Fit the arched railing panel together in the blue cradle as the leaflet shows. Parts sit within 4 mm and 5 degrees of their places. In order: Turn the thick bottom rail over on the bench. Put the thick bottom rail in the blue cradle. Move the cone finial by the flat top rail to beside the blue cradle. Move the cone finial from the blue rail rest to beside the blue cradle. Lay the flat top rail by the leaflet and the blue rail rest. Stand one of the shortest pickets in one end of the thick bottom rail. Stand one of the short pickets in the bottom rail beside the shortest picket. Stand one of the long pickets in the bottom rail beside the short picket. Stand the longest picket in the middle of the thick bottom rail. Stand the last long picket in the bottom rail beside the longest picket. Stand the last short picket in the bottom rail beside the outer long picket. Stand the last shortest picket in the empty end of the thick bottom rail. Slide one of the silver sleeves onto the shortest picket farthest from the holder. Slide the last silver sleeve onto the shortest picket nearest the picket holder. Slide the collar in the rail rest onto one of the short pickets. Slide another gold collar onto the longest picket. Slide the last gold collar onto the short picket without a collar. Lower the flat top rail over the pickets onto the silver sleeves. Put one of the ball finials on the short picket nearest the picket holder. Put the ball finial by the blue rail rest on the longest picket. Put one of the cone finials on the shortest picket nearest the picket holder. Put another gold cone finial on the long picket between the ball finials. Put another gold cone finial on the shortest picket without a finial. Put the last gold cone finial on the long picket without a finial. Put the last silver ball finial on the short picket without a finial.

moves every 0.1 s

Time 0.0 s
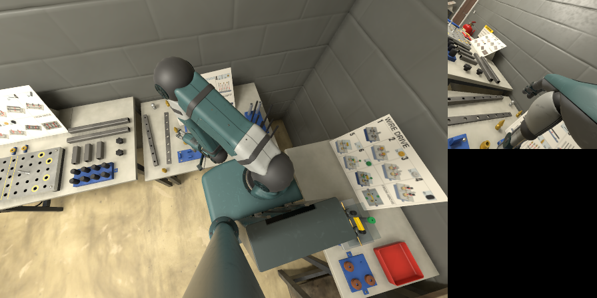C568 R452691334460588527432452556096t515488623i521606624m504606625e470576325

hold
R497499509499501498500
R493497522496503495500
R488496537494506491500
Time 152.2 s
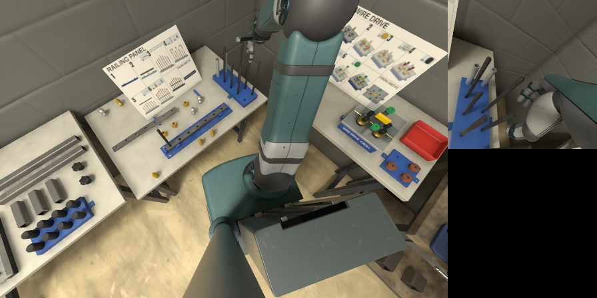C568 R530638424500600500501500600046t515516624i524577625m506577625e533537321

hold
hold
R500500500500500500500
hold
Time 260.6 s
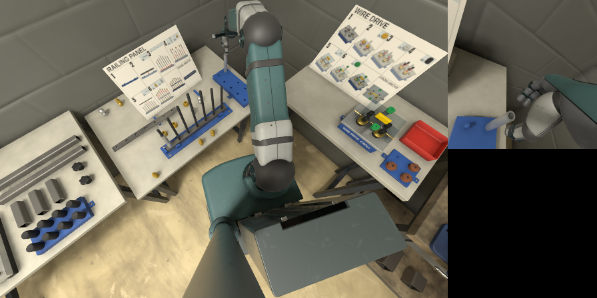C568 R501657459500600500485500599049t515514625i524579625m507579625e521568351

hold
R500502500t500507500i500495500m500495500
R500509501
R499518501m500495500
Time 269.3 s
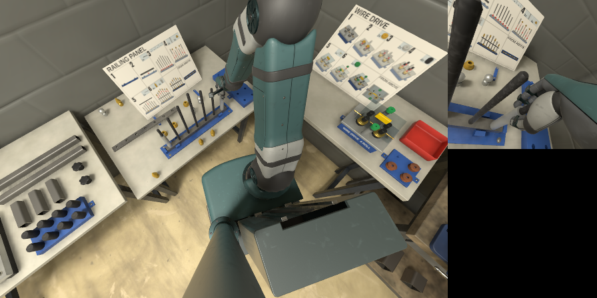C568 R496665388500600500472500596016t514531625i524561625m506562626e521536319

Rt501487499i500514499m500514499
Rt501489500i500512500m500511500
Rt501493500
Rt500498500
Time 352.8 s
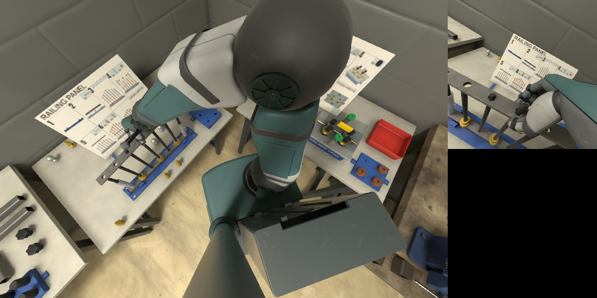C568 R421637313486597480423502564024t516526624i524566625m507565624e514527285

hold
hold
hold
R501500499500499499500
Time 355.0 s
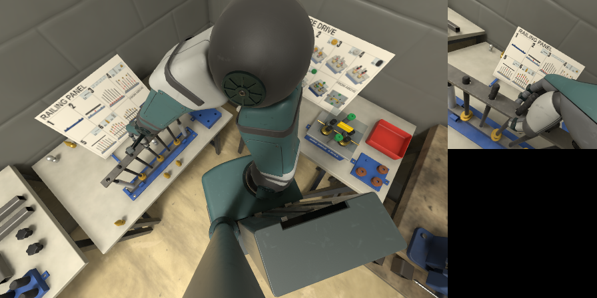C568 R421645313489597480422504562024t516526624i524565625m507565625e508529287

R500501501500501502500
R500504501
R500505500
R500506500
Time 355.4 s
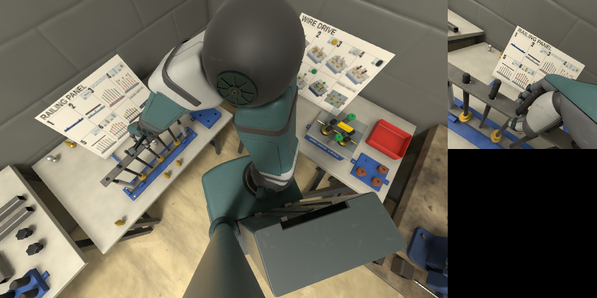C568 R421647313487597480422503563024t516526624i524565625m507565625e507530288

R501507500
R501507500
R501507500
R500507500
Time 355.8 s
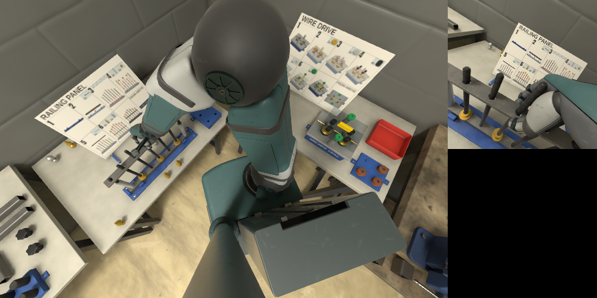C568 R421651313487597480422503563024t516526624i524565625m507565625e504531289

R500506500
R501503500
hold
R501498500
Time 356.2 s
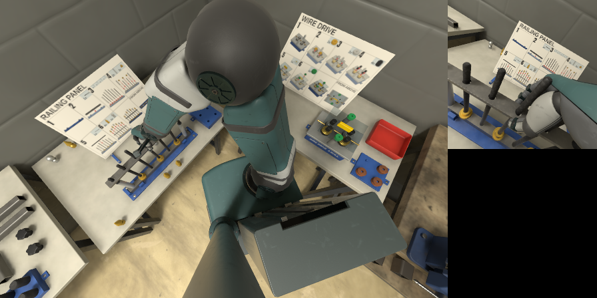C568 R421653313487597480422503563024t516526624i524565625m507565625e502532290

Rt502523492i497487496
R500499500
R500503500
R500508500
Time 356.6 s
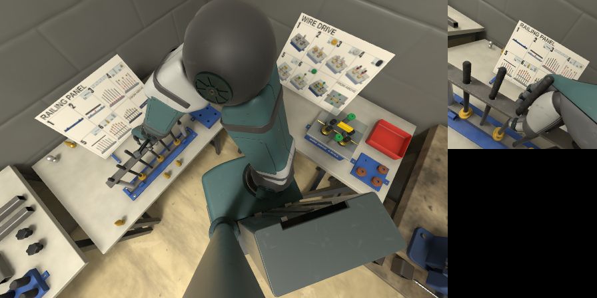C568 R421654313487597480422503563024t516527624i523566625m506566625e501532290

R500512500
R500512500
R501511500
R501509500
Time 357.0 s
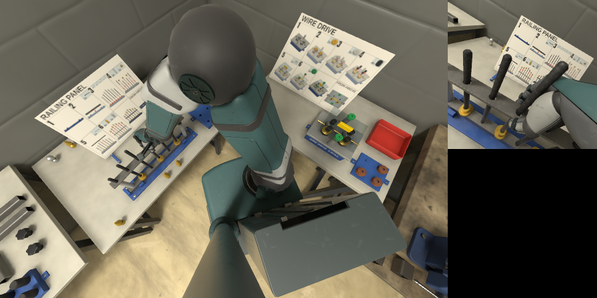C568 R420660313487597480422503563024t515527624i523566625m506566625e497534292

R501508500
R500506501
hold
hold
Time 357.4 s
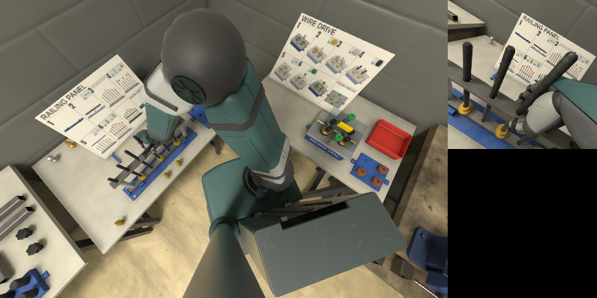C568 R420662313487597480422503563024t516527624i523566625m506566625e494536293

R501500500
hold
R501501500t502517495i499490497m500494497
Rt501506499i500497499m500498499
Rt500499500i500501500m500501500
Rt500497500i500503500m500503500
Rt500495500i499505500m500505500
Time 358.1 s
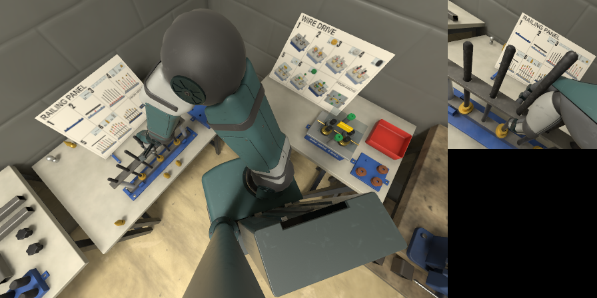C568 R420662313487597480422503563028t516525624i523568625m506568625e494536293

Rt500494500i500506500m500506500
Rt500496500i500504500
Rt500499500m500502500
hold
hold
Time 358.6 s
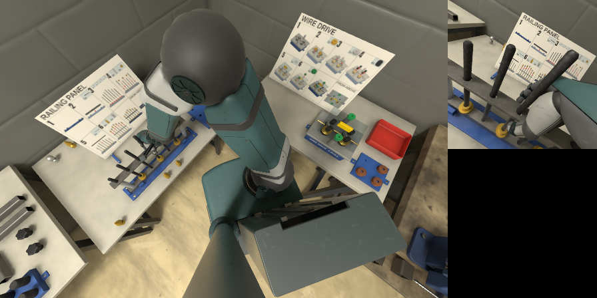C568 R420663313487597480422503563038t515520624i523573625m507573625e494536293

R500487501t500491500i501509500m500509500
R501472501
R501456501
R501448500t500497500i500502500
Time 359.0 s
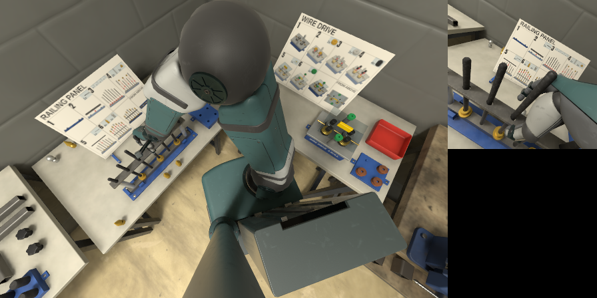C568 R421653314487597480422502563054t515512624i524581625m507582625e502532290

R500444500
R500445500
R500451500
R499460502
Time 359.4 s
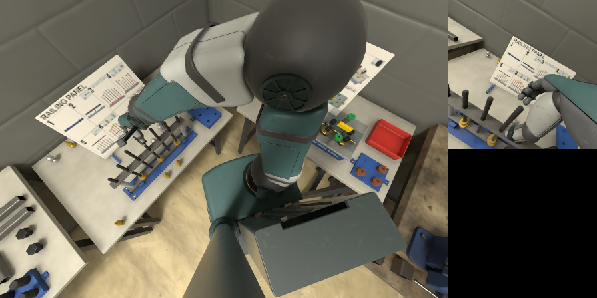C568 R421631314487597480422502563055t515511624i524582625m507582625e518526284

R496472510501499498500
R492483521503498496500
R489502530504497494500
R488520535504496493500
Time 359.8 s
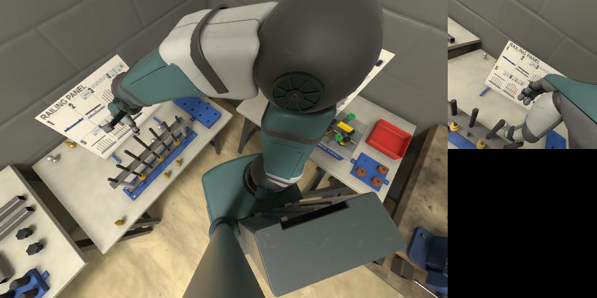C568 R418624321492598483421504561055t515511624i524582625m507582625e517527285

R489535535504496493500
R490542534504496494500
R492546533504495494500
R493547533504495494500
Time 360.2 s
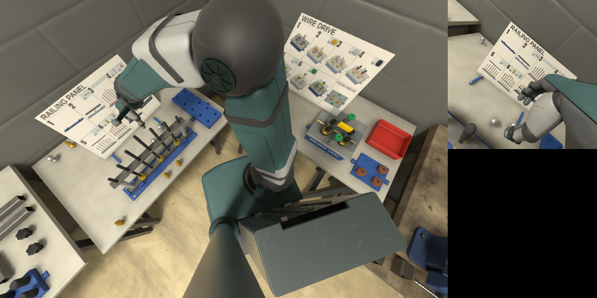C568 R414640335503599488418509557055t515511624i524582625m507582625e501533295

R495548533504495494500
R496547532504494494500
R498548530504494494500
R500549528504493495500
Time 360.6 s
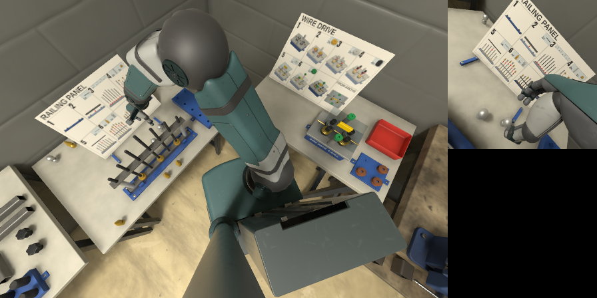C568 R412659347513599494415514550055t515511624i524582625m507582625e488543306

R501551526504493496500
R501549523504493496500
R501543517503495497500
R501533510
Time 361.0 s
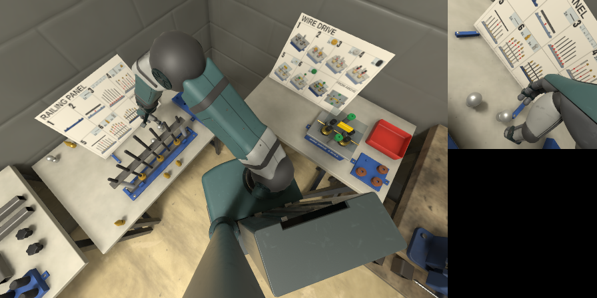C568 R413679357519598499412518543055t515511624i524582625m507582625e478556315

R501519504501499500500
hold
hold
R501499500
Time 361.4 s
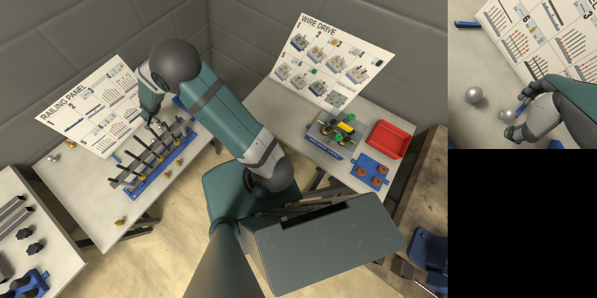C568 R413684358520598500411518543055t515511624i524582625m507582625e476559317

hold
hold
R500511500t500506500i500495500m500495500
R500522500
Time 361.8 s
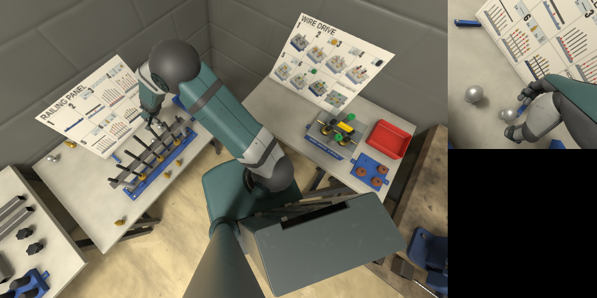C568 R413686358519598501411517543051t515514624i524579625m507580625e476560317

R500529500i500495500
R500526500t500504500i500495500m500495500
R500516500t500504500i500495500
Ri500495500m500496500
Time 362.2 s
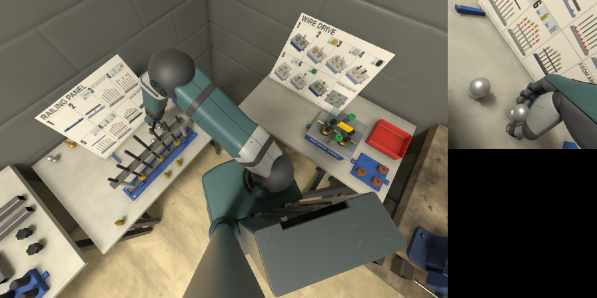C568 R413695358520598500411517543039t515519624i524573625m507574625e472566319

Rt500504500i500495500m500496500
Rt500504500i500495500m500496500
Rt500504500i500495500m500496500
Rt500504500i500495500m500496500
